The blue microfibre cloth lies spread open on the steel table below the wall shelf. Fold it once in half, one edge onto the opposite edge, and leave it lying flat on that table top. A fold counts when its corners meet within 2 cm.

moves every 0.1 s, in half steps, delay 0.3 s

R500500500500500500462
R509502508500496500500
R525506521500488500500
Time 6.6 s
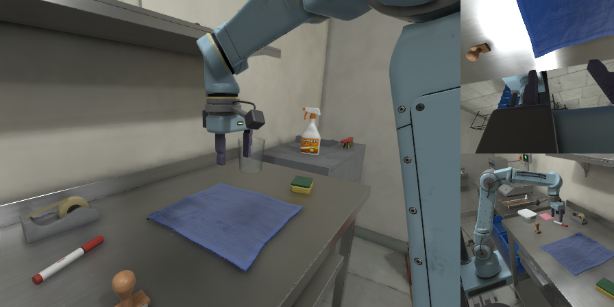C514 R498532358500600500567500575072e535476285

R544514536500484500500
R560520548500482500500
R571522557500482500500
R576526561500484500500
R577530562500484500500
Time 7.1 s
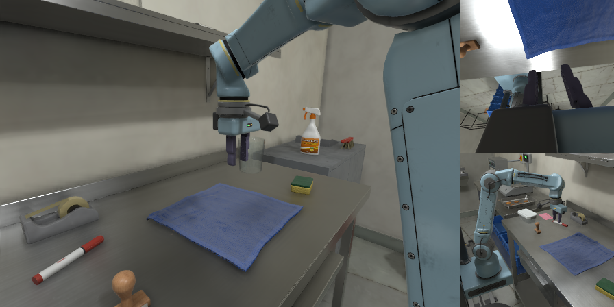C514 R505534363500600500560500580034e536476287

R579534563500482500500
R577538562500482500500
R576542561502484501500
R573548558502484501500
R570554556501482498500
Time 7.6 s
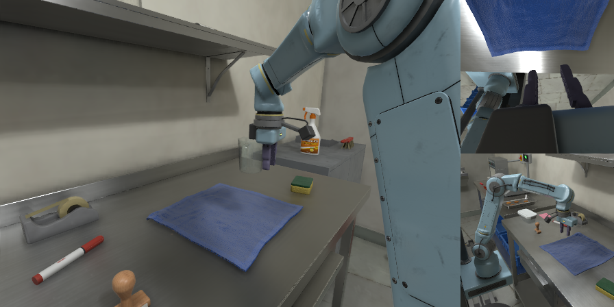C514 R526542380500600499545501589034e538479299

R564562553501482498500
R559570550500484500500
R549572539500484500500
R536570530502482501500
R524556518502482501500
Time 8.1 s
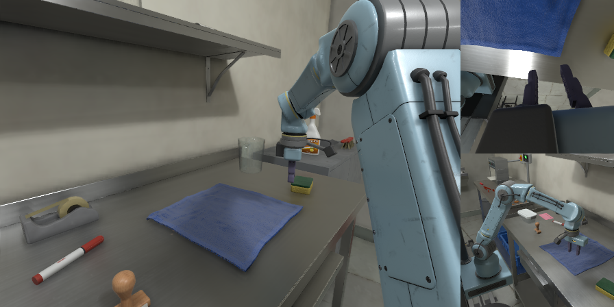C514 R545557395500600500530500595034e544486314

R515540511500484500500
R504522505501488498500
R502508501
hold
hold
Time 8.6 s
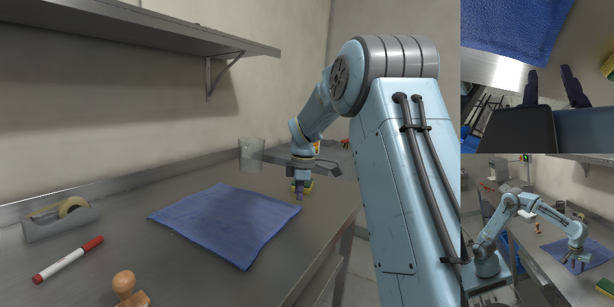C514 R553572401500600500515500599034e548493324

hold
R496502500
R491506500
R489508499
R491506500
R491506500
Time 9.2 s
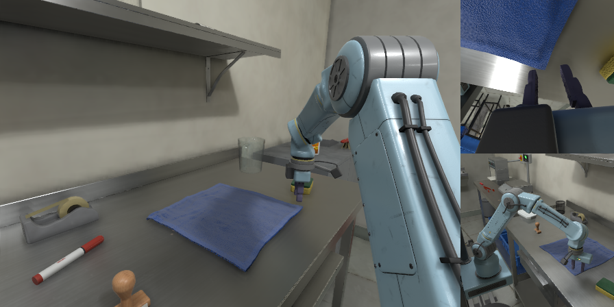C514 R552573401500600500514500599034e548493325

R491508500
R491508500
R491508500500502500500
R493510501
R493510501
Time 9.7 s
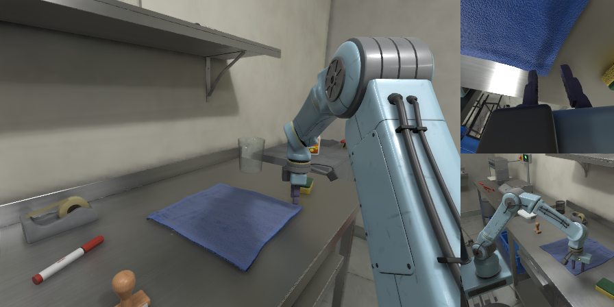C514 R550575401500600500514500599034e547493325

R494508499
R494508499
R493508501
R496510500499500502500
R498510499
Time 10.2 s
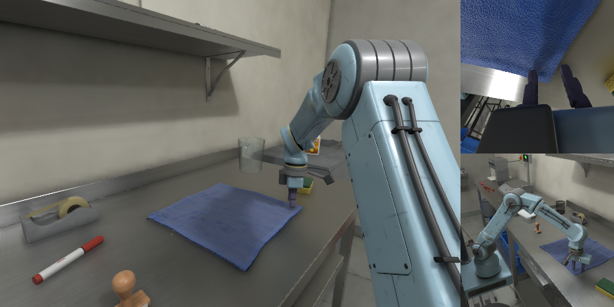C514 R548577401500600500514500599034e546494326

R502512501
R500512500
R500512500
R500500500
hold
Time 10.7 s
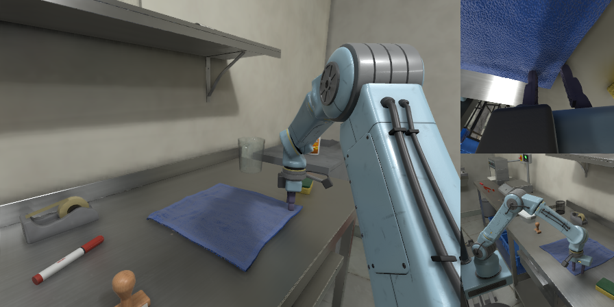C514 R547580401500600500514500599034e546495327

hold
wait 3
R502502501500500500493
R501502503500500500486
hold
R501504503500500500485
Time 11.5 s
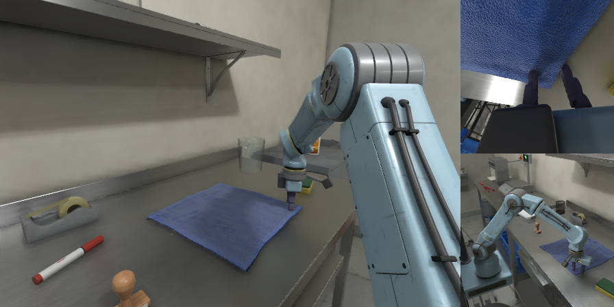C514 R547580401500600500514500599034e546495327

hold
R501504503500500500494
hold
R501506503
hold
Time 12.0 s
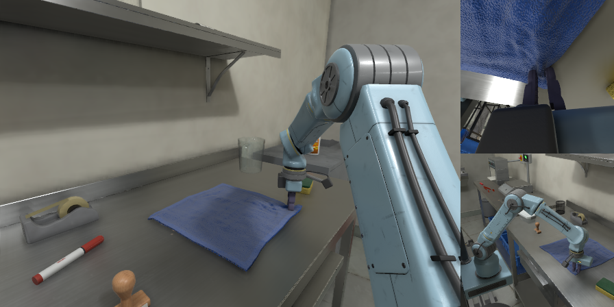C514 R547580402499600500514500599011e547495327

R499500502
R495474497
R492448491
R493456492
hold
hold
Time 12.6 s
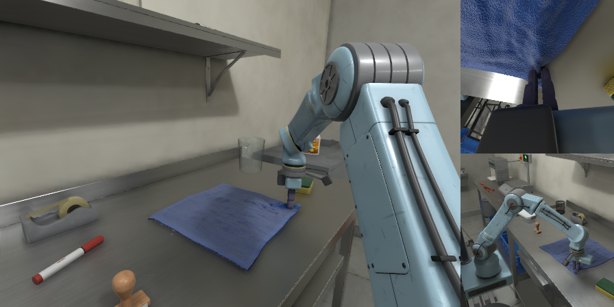C514 R547577401500600500514500599007e546495327

hold
hold
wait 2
R488468484500512491500
R477436468502526485500
R466424458504530481500
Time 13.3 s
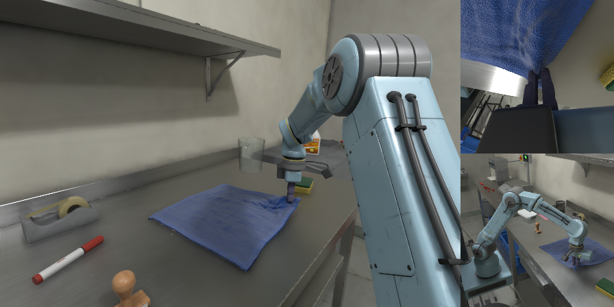C514 R546573401500600500514500599007e546493324

R465432457503530483500
R453438448504530484500
R446444437506530485500
R442458428505528487500
R442476424504528489500
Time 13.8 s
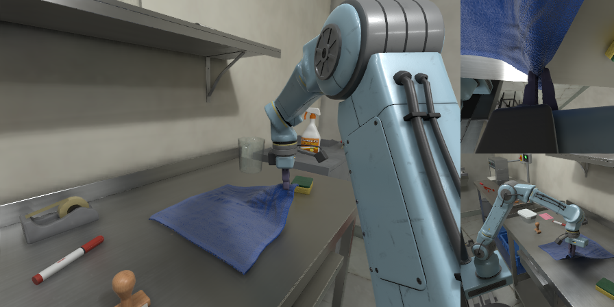C514 R540558393512599501534495594006e539486314

R441496421505528491500
R442514419508528493500
R449534420511528493500
R455548426513528494500
R461562434514530496500
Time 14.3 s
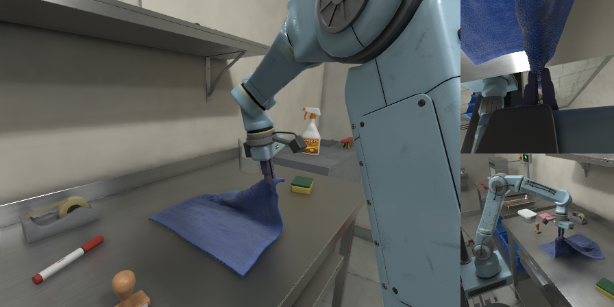C514 R524549373523597502557485581006e533479296

R468568443515530497500
R475568456516530495500
R479564468519530495500
R487552479521530496500
R493536484519528495500
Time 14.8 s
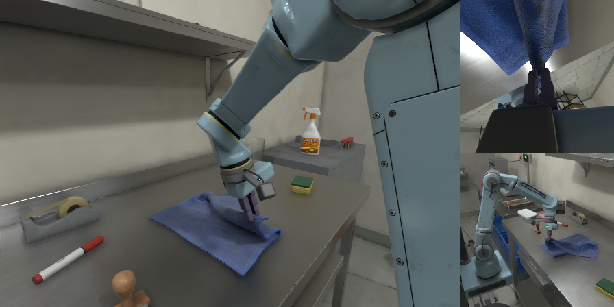C514 R512563354529595507575473560006e531476287

R498520492511518497500
hold
R500500500
R500500500500500500500
hold
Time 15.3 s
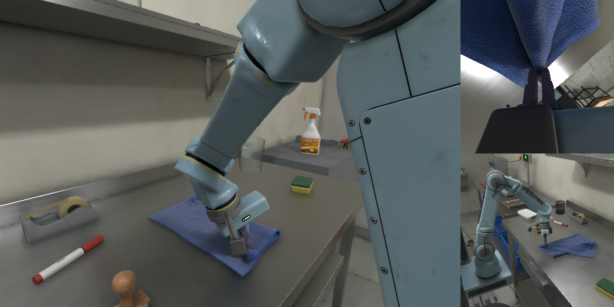C514 R509575349536592514585461535006e526478288

R500498500
R497490494
R494486487
R490498485
R490512485
R494510490
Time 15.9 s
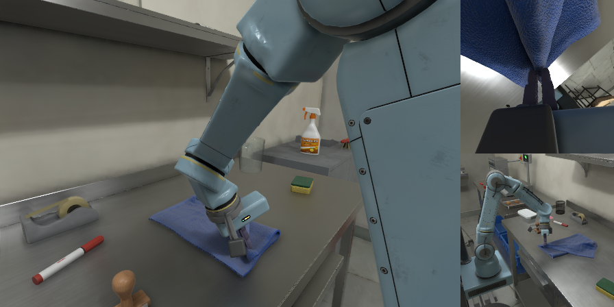C514 R509574348536592514586461535006e527477287

hold
hold
hold
R514480512
R526456526
R536438534
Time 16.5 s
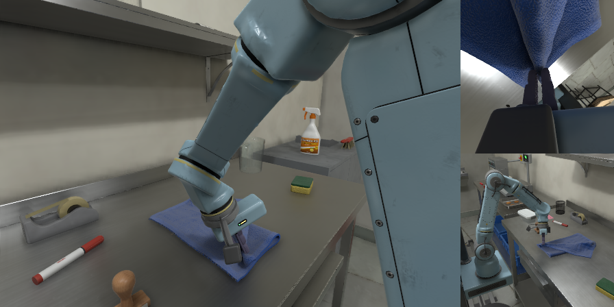C514 R507575345536592514585461535006e526477286

R536432534
R533432528
R522440517
R503476499
R483518481
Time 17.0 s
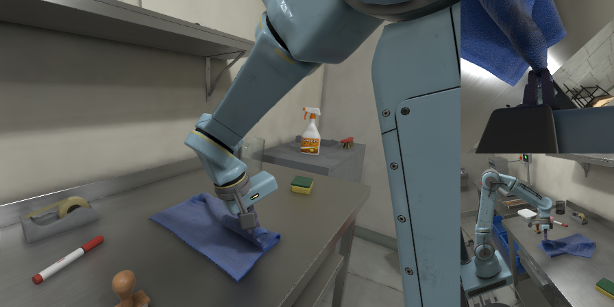C514 R514563352536592514586462535006e532476283

R469548469
R467558465
R467558465
R471552470
R477548476
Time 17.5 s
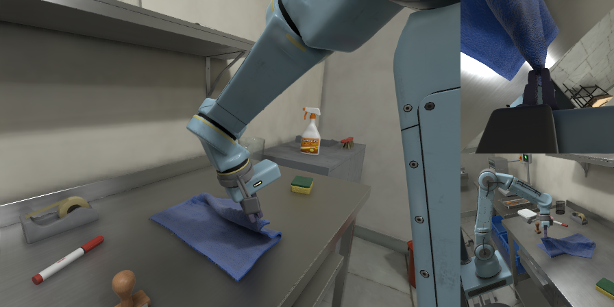C514 R513561350536592514585461535006e533475281

R483540481
R492522491
R498508496
hold
hold
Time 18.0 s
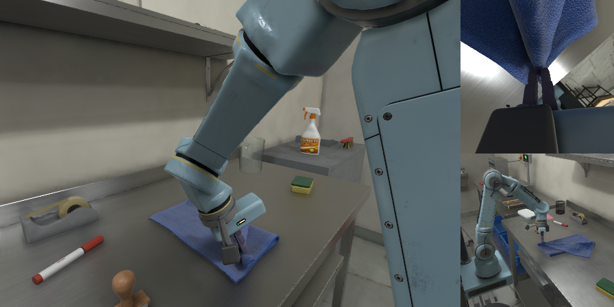C514 R506574343536592514585461535006e527477285

R500498500500500500516
R500496500
R497496501
R497492501500500500524
R493478501498494503500
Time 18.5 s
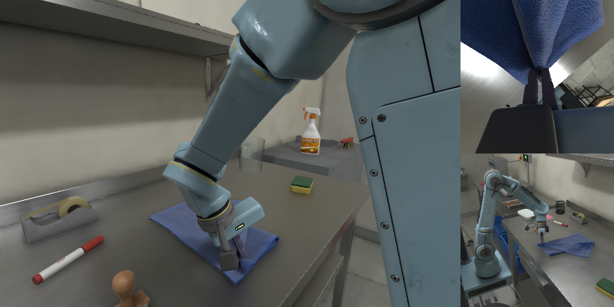C514 R506575342536592514585461535009e527477285

R485462506495490509500
R484450528494488510500
R487446552492488509500
R493452574492488509500
R497464590494488510500
